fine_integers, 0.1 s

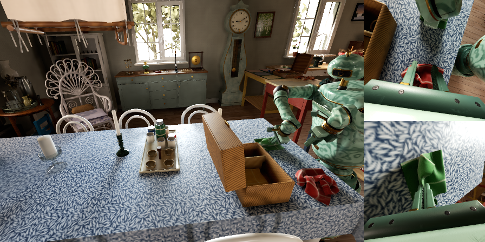R 449 51 54, 13 -50 -86, 23 -83 51, 2. L 367 277 196, 16 -39 -91, -93 -38 0, 34. Base. Camera 857 1073 683, 16 -88 -44, -99 -17 -3
44899,5088,5371,25808,3512,923,235,36724,27726,19591,23672,-15953,5268,3377,0,0,0

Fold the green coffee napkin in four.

44805,5337,4492,25371,3445,1013,175,36700,27679,19618,23667,-15957,5277,3377,4,7,0
